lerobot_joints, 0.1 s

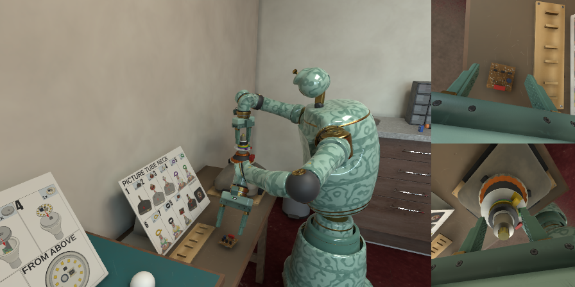R joints 115 33 -81 113 -119 123 85, 454 -110 256, 0 0 -100, -72 -70 0, 60. L joints 92 64 -95 122 91 -118 -14, 484 375 72, 22 45 -86, 90 -43 1, 80. Torso joints 200. Base. Camera 431 1243 665, 11 -95 -30, -99 -12 0
{"right_j1.pos": 115.1, "right_j2.pos": 32.9, "right_j3.pos": -81.4, "right_j4.pos": 112.8, "right_j5.pos": -119.2, "right_j6.pos": 123.4, "right_j7.pos": 84.5, "right_grip.pos": 54, "left_j1.pos": 91.8, "left_j2.pos": 63.7, "left_j3.pos": -95.4, "left_j4.pos": 121.7, "left_j5.pos": 90.7, "left_j6.pos": -118.2, "left_j7.pos": -14.3, "left_grip.pos": 73, "t1.pos": 199.7, "forward.pos": 0.0, "left.pos": 0.0, "turn_left.pos": 0.0}

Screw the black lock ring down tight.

{"right_j1.pos": 115.9, "right_j2.pos": 33.0, "right_j3.pos": -82.4, "right_j4.pos": 112.9, "right_j5.pos": -118.1, "right_j6.pos": 122.2, "right_j7.pos": 76.7, "right_grip.pos": 53, "left_j1.pos": 91.8, "left_j2.pos": 63.7, "left_j3.pos": -95.4, "left_j4.pos": 121.7, "left_j5.pos": 90.7, "left_j6.pos": -118.2, "left_j7.pos": -14.3, "left_grip.pos": 73, "t1.pos": 199.7, "forward.pos": 0.0, "left.pos": -0.1, "turn_left.pos": 0.0}
